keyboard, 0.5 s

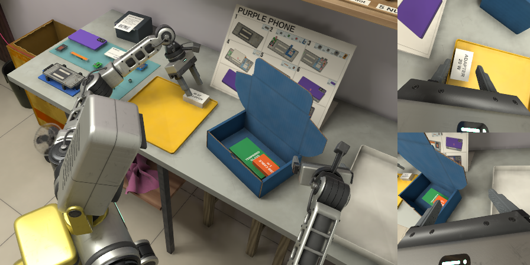R 319 806 636, 17 56 81, 98 0 -20, 110. L -11 908 1059, 45 85 -27, -52 0 -85, 60. Base. Camera 973, 1 73 68, 100 -1 0

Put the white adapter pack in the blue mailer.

L> d8 f11 s3
